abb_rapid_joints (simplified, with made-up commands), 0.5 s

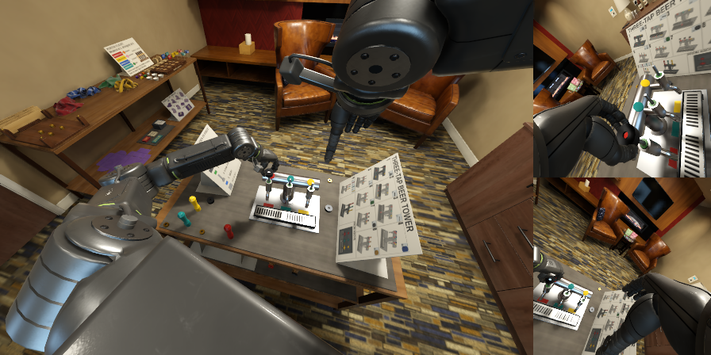R joints 149 9 -111 110 106 -67 94, 408 57 569, 0 0 -100, 100 0 0, 81, tips 13 -10 103, 18 89 104, 3 90 105, -11 90 102, -24 88 86. L joints 31 57 -39 110 53 -61 17, 516 255 267, 0 0 -100, -92 39 0, 28, tips 13 -18 104, 20 -59 106, 5 -59 105, -8 -36 47, -18 -35 43. Torso joints 928. Base. Camera 120 40 773, 56 32 -77, 49 -87 0
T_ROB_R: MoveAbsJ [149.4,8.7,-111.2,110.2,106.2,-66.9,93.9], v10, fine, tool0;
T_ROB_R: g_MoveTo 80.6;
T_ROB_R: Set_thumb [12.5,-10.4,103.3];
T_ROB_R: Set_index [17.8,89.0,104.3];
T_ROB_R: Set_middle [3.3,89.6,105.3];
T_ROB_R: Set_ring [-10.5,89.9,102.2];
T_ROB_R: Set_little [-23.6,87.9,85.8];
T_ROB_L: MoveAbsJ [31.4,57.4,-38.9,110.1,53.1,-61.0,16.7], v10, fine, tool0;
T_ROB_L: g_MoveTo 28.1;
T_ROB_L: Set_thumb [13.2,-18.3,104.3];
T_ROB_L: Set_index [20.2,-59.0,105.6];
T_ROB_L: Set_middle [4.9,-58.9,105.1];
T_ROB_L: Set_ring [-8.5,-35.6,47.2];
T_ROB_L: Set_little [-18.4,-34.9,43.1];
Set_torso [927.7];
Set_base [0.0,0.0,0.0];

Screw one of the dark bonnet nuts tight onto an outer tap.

T_ROB_L: MoveAbsJ [30.9,56.9,-39.2,109.6,52.3,-60.4,16.7], v20, fine, tool0;
T_ROB_L: g_MoveTo 13.2;
T_ROB_L: Set_thumb [14.1,-31.7,101.2];
T_ROB_L: Set_index [19.1,-51.5,103.3];
T_ROB_L: Set_middle [4.9,-53.1,103.3];
T_ROB_L: Set_ring [-8.6,-35.0,46.7];
T_ROB_L: Set_little [-18.1,-35.0,43.2];
Set_base [0.0,0.1,0.0];
